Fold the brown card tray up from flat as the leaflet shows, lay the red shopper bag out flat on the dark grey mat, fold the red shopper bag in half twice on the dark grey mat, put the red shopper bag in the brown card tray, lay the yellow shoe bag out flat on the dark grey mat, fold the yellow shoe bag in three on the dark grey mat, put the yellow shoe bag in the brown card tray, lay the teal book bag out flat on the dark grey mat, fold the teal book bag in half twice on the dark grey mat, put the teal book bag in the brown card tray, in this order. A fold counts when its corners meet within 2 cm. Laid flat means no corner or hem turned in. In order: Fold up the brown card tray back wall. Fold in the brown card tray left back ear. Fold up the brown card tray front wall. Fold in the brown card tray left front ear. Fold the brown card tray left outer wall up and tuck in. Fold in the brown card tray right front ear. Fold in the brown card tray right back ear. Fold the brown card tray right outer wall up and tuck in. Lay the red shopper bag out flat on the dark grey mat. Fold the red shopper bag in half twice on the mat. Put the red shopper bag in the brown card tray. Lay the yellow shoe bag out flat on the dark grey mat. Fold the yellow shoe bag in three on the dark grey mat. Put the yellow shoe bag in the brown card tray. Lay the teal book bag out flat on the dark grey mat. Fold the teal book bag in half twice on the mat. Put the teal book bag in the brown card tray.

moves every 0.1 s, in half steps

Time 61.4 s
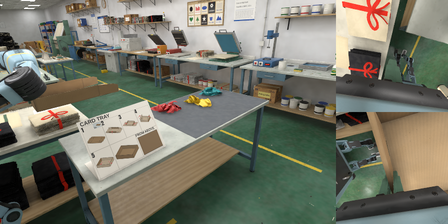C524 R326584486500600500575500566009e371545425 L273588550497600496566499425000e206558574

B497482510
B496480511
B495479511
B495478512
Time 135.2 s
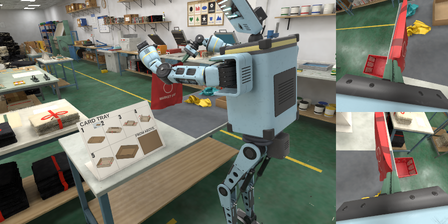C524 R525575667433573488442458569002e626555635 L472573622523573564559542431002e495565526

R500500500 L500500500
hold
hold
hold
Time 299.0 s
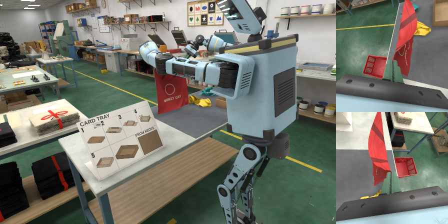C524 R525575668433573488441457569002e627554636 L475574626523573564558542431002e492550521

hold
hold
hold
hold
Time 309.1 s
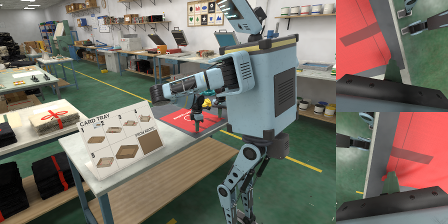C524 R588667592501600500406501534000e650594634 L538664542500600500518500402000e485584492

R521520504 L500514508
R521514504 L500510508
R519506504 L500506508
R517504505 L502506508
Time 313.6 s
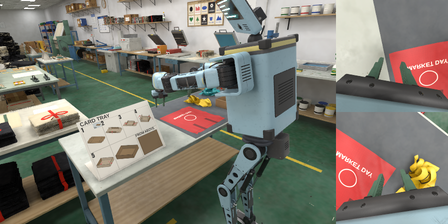C524 R535646661475597500505501600046e618583628 L475644609496599513595500532046e500579529

L491500504
R500500500502500502500
hold
R500502502
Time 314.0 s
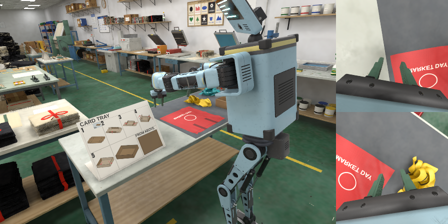C524 R534646662474597501506500600046e617582628 L474644610495599513594500534046e501579530

R502510500 L502508500
R504532497498500498500e505520515 L504532497498500498500e493544497
R503554495495500497500e510542531 L505554495495500497500e482588493
R504562497e517560541 L503564495e475610489
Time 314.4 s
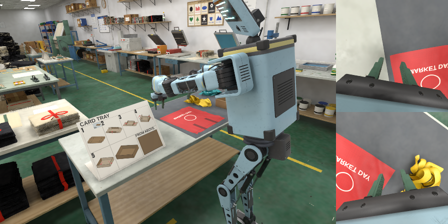C524 R535654661476597499506502600046e618588630 L476652609497599511594499533046e500589530

R497534505502500502500e521550541 L495536503502500502500e479598488
R497516505e517540533 L495520503e488586492
R496506501502500502500e512532528 L497508505503500504500e496570499
R495492505503500504500 L497492505503500504500e502542502
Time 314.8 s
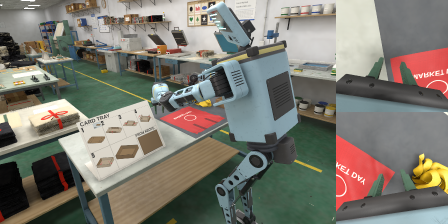C524 R535660662475597501506501600046e622598638 L475658609496599512594500533046e497608528

R497488505 Le507514503
hold
L502508498
hold
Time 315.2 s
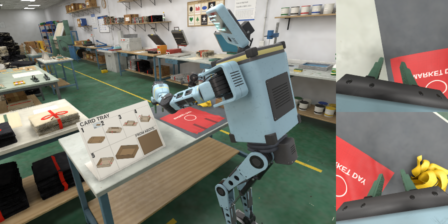C524 R535658662474597501506500600046e623597639 L474657610495599513594500533046e497610528

R500504498500500498500 L500504500498504498500
R503516495498500488500 L504516497491524498500
R505528495496498480500 L507528496487542495497
R505532497496498478500 L507534496484546493500
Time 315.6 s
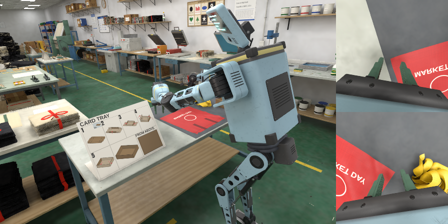C524 R535661662481598500505501600046e618597637 L475660609499600508598499517043e499608531

R507534496496500480500 L505534497485540495500
R505536497498500488500 L504536497491526498500
R504540497499500494500 L504540497496514499500
R502534498 L502534498
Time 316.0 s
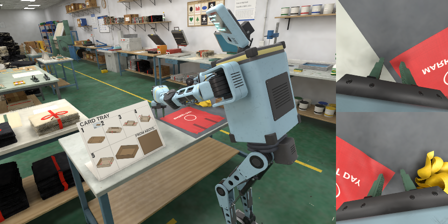C524 R536668661491600497505503600046e610599632 L476667609503600500600497496043e503606537

R500522500 L500520500
L500510500
hold
hold
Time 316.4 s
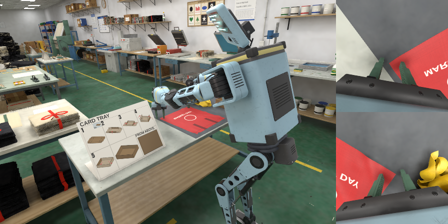C524 R536671661491600498506503600046e609600631 L476669609503600500600497495043e504606538

R500510498498500500494 L504510499500500498496
R499508494498500500487 L506510499500500498489
R498508490 L510510500499500496500
R500508490496500499491 L512510500499500496491
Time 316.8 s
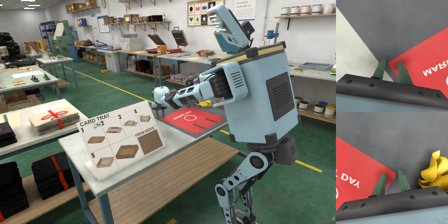C524 R536671660492600497506504600026e610600631 L477669609503600500600497495026e504607538

R500508488 L514510499499500496500
R500508488496500501490 L514510499499498494490
R499508484494500501500 L516510499500498492490
R500508488494500501492 L514510499501500494492
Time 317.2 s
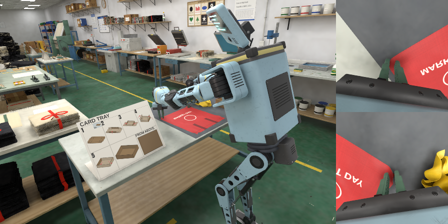C524 R536671658491599494506506600009e610600631 L479669609506600500600494495008e504607538

R499508486494500499492 L516510499499500494493
R500510492496500501495 L514510497499500496495
R500508490496500501500 L512510500499500496500
R500508490 L510510498
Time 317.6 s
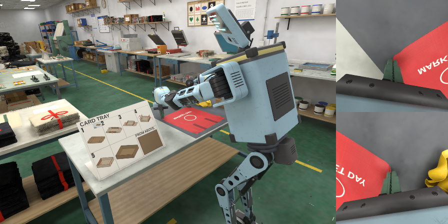C524 R536670656491599492506508600002e610600631 L481669609508600500600492495002e504608537

hold
R501506494 L506506499
R501488494502500500500 L506488499500498500500
R499466496504500499500 L506468499501498504500
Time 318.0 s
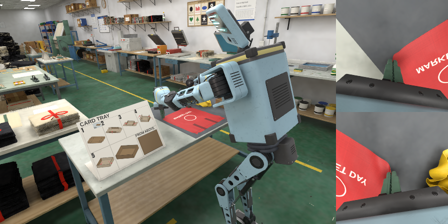C524 R536669655492599493506507600002e611600632 L482668609507600500600493495002e503609536

R500450500506500501500 L500450500499500506500
R500454500506500501500 L500452498499500506500
R502474502504500499500 L500472500
R500492500
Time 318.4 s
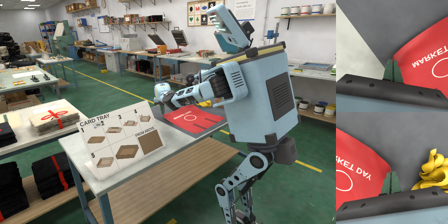C524 R536661656491600497506504600002e614596635 L482659608504600500600496495002e501607534

hold
hold
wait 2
R507490494504488511500 L507490492513514503500
R516478487511476522500 L515478483526526507500
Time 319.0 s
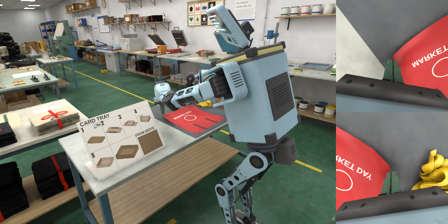C524 R536660655490599497504503600002e617596637 L482659609504600501600496494002e499609531

R522472479512470528500 L519472476532532508500
R525468474513464532500 L523468475536538507500e464528405
R529464472516460536500 L527464472540542508500
R532460467516460538500 L530460467543544509500
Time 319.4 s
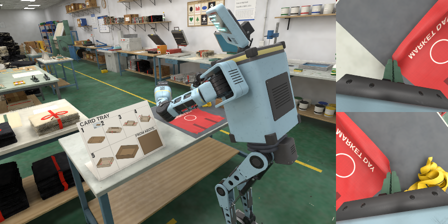C524 R542653650465593503477488597002e639597644 L487651603501595530593510465002e491616510

R535460462516460536500 L533460462543544509500
R540460455516458538500 L542458455545546509500
R546458447516456539500 L548454447545548509500
R552458444516456539500 L552454444545546509500
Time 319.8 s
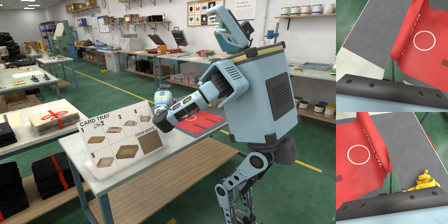C524 R550643640439579499455466583002e662598645 L496642593510581558575533442002e488619486

R551464442515458534500 L553462442540542508500
R553480440513464524500 L555480440528538508500
R553502440510472510500 L555502440514530507500
R554532438507480492500 L557532439497520507500
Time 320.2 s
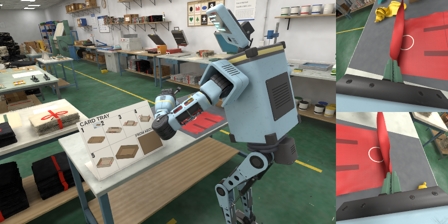C524 R562639627427567489443449564002e679596641 L508637579523568570554550433002e489616466

R554552438504488479500e513500495 L557552439481514508500
R554560438504490469500 L557562439469512510500
R553560442506488460500 L555562442462512512500
R553560442506486452500 L555560442454516514500
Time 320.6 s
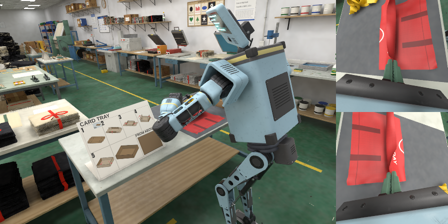C524 R574651613445582485427461556002e679598641 L520650566523582552544539419002e490617463

R550554445507484445500 L552554444448516515500
R548550447507484445500 L548550447448516515500
R545544452508486451500e426514507 L545544450454514514500
R539536459506490462500e437512503 L540536455462512512500
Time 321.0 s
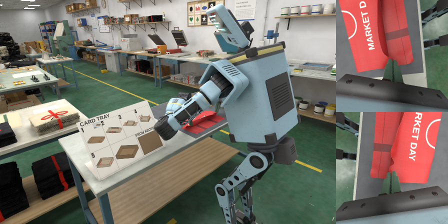C524 R585662602481597486412490546002e665601643 L531661554517597517531511405002e491622475

R533530462504492471500 L535530460469510510500
R532528465503492475500 L532528465475508507500
R528522470504494479510 L528524470481506506510
R517512482501498487507 L517512482489504504507
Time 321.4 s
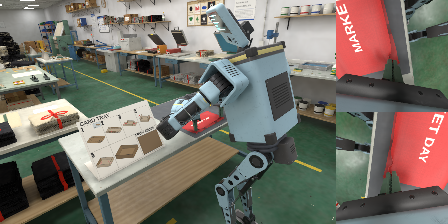C524 R592668594502599488409506541011e656605642 L538667546511599497525494403009e493626482

R505502493499498496504 L507502494496500501505
hold
R502496500500500500511 L500498498500500500509
R511492496 L501492487
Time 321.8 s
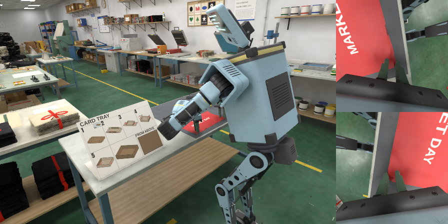C524 R593668593503599488409508540019e655605642 L538667545511599495525493403019e494627482

R521486494500500500507 L505486476500500500507
R525472491502500502500 L507472474500500502500e483480489
R519454494505500503519 L504454479503500504518e473462506
R506432501509500502500 L499432494504500507500e459444529
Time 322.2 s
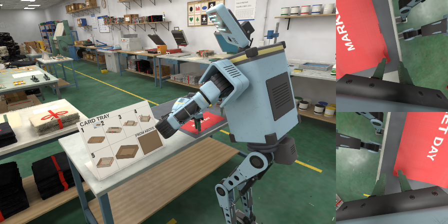C524 R597661592502600490409506540040e658603643 L539661540509600497525495403040e490622481

R498424502511500502500 L496424503504500509500e458436545
R496452503 L497450505e474456532
R498486500 L500486500
hold
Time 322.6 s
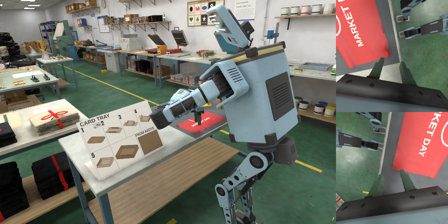C524 R597651592501600495409503540045e656598645 L539650541504600499525498403044e485613487

R500500500
R498504500500500500469 L498502502498502500469
R479526506499500496500 L489526527496502499500e495490517
R454554514498500492465 L476554554493500497462e498494529
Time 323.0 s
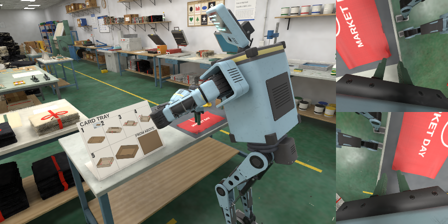C524 R595653592502600495409504540020e654599645 L538652543505600497524496403024e484612489

R454564516496500493500 L474564552e507508525
R473558510 L484558532496500499500
R499546504 L497548507
R516536499500500500500 L506536489
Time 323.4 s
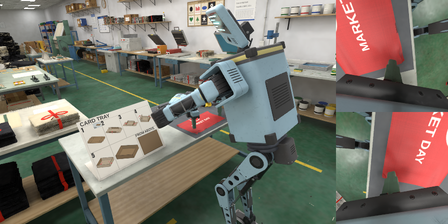C524 R589666595506600493409508540000e650605642 L535665550506600493524492403000e486615492

R520524498 L506524480
R522518497 L508516478
R522510499 L508510478
R520504500 L506506480
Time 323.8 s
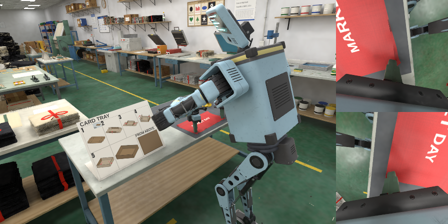C524 R594670594506600493409508540000e654606642 L536669546506600493524492403000e486616488

R518502498 L507502482
R518502498 L505500485
R512482498 L504482489
R504458499 L501458496
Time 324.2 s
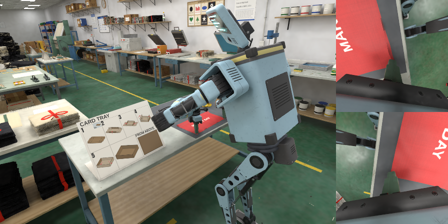C524 R598669594506600493409508540000e657606642 L537668542506600494524492403000e486616486

R500444500 L500444500
R500444500e492468512 L498444500
R500462500 L500462500
R500486500
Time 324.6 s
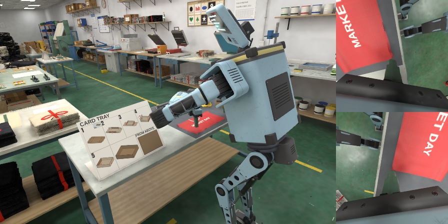C524 R597658594506600493409508540000e656600644 L537657542505600494524493403000e484612488

hold
hold
R498496502 L498494502
R498480502502500502500e508500488 L498480502502500502500e505484497
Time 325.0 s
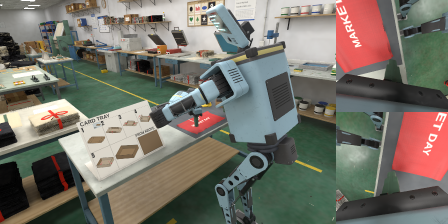C524 R597657594506600493409508540000e656600644 L537656543506600494524492403000e484612488

R496462503e516490478 L496462503e514468489
R498450502502500502500e519474474 L498450502502500502500e518454486
R500454502e519470474 L500454500e518454486
R502464500e517472472 L500464500e520456486
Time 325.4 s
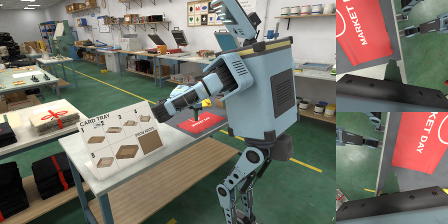C524 R597646595505600495409506541000e660595639 L537645543504600495524494403000e487603486

R504480497498500498500e517478472 L504482497498500498500e521466483
R503500495495500497500e512498479 L505500495495500497500e516490489
R503508495
hold
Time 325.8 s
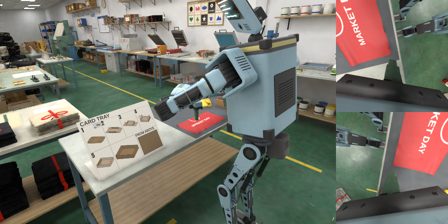C524 R598646594507599492409509540000e662594635 L537645542506600492524491403000e490600483

hold
hold
R478498531501528496500 L523502524505470503500
R455498560502558489500 L549506549509440506500
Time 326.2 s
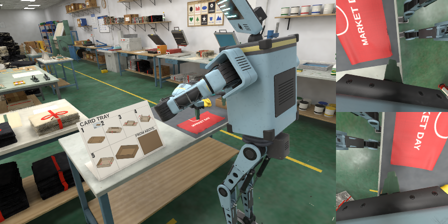C524 R594645598508599492416511553000e661593635 L541645546505600496539495408000e491601485

R447500570501570487500 L559508559510430508500e529528572
R449500570501572487500 L557506560508428509500e530518577
R449498570502570489500 L555504560509428506500e529508580
R450498565504568489510 L557506558509428506510e529498582
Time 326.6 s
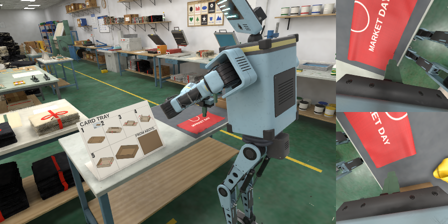C524 R584645612512599488451516586000e654593635 L552646557500600504577503436000e498606502

R456502556503566487507 L557508558508430507507e536496584
R463506547503566487515 L559510559507432503507e546498584
R474516530505562485500 L564514562504432499500e552498583
R484522513507558482516 L567516568502434498523e566508574
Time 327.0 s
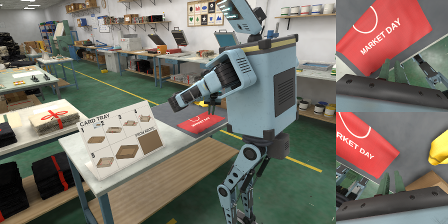C524 R576648622517597483506516598022e645594634 L567649573493600507599507490022e508606521

R489522504507556482500 L572516569501436494500e580520563
R492526500505556483511 L572518569501436494511
R494528499504556481500 L570520569501436494500
R492524500506556480512e476498495 L572520571500436492512
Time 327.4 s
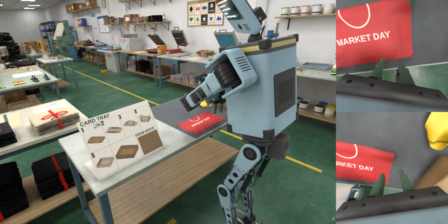C524 R574653623523595478549509587045e640597631 L583654588495600504592503538045e527610533

R492524500506556480500e477494497 L572520573500434492500
R492524500505552483500 L565518566501440494500
R496516499504532489500 L541512539502464498500
L513504514
